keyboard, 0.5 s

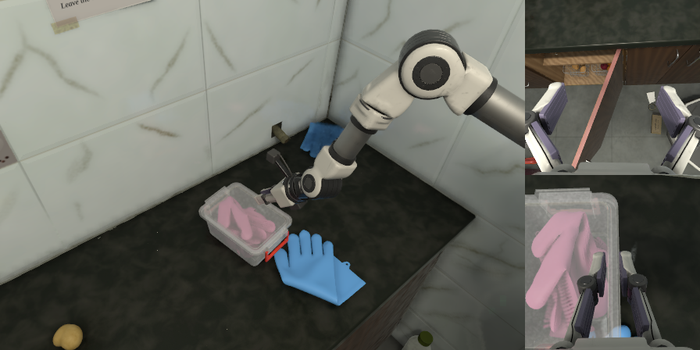R 27 747 689, -54 71 45, 64 0 77, 15. L 61 525 -88, -50 67 54, 79 11 60, 96. Camera 1705, 2 70 72, 100 -3 0

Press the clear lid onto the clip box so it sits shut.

R> a1 s1 z14
